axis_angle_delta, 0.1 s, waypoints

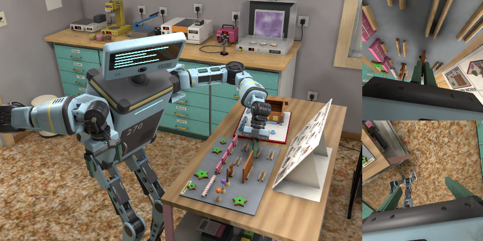R 328 -375 261, 0 0 -100, 0 -100 0, 110. L 554 249 63, 16 -50 -85, 96 29 0, 7. Base. Camera 1237 -962 1012, -59 64 -49, 75 66 -4

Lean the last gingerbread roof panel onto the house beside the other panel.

right position: 0.0 0.0 0.0
left position: 0.0 0.0 2.0; rotation: -0.29 0.57 -0.77 0.6; gripper: 0.0
base: 0.0 0.0 0.0
